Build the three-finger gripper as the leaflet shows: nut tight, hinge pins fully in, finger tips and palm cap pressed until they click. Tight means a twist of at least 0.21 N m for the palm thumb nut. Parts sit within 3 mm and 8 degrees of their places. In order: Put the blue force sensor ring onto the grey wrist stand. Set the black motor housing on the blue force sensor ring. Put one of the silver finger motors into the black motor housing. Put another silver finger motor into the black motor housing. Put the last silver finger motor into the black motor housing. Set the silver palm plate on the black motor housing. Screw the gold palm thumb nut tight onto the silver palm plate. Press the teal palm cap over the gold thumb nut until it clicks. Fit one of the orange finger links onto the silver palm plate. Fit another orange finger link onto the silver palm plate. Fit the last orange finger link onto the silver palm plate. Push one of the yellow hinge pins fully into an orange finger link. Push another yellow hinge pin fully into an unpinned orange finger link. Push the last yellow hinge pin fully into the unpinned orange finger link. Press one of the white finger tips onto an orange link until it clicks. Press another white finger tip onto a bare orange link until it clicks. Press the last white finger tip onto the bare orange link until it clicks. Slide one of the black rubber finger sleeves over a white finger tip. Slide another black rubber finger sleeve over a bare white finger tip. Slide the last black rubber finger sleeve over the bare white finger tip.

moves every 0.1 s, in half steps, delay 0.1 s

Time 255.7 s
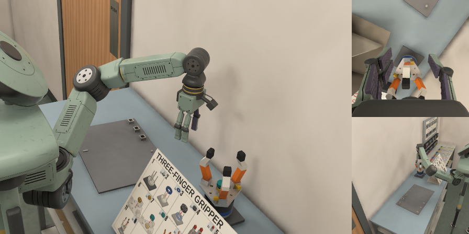C531 R525684535500600500554500584070e444659555

hold
hold
hold
hold
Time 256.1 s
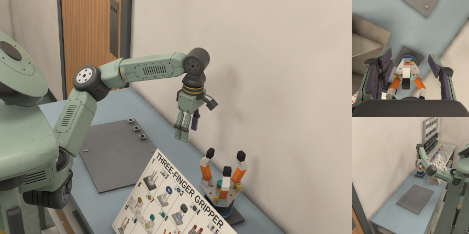C531 R525684535500600500554500584070e444659555

hold
hold
hold
hold
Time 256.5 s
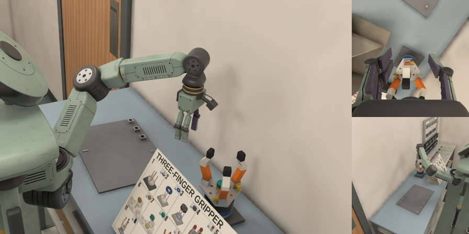C531 R525684535500600500554500584070e445659555

done
